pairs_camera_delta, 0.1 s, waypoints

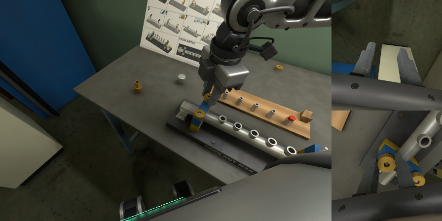R 121 -38 377, 0 60 80, 26 78 -57, 27. L -413 -6 218, -8 54 84, -62 63 -47, 37. Base. Head -17 54. Camera 388, 0 -59 -80

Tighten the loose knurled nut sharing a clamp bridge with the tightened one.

R: position x=+0 y=-2 z=+1 rotation rx=+0.0 ry=-0.4 rz=-0.5 grip=-27 | L: position x=+0 y=+0 z=+1 rotation rx=-0.1 ry=+0.0 rz=+0.1 | base forward=+0 left=+0 turn_left=+0.0 | head pan=-0.1 tilt=-0.1
